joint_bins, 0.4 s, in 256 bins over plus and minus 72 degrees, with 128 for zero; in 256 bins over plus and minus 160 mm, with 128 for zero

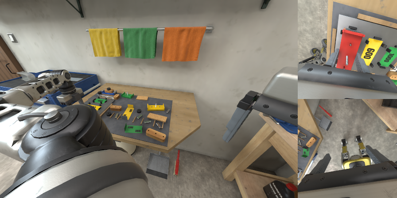R joints 120 10 -79 104 -57 97 -81, 278 29 282, 0 0 -100, 0 -100 0, 110. L joints 99 134 -93 75 87 -92 72, 5 698 58, 4 -4 -100, 76 65 0, 49. Torso joints 419. Base. Head 56 32. Camera 90 74 433, 47 70 -54, 83 -56 0

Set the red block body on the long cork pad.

128 128 128 128 128 128 128 255 129 129 125 131 126 132 131 96 128 128 128 128 128 128
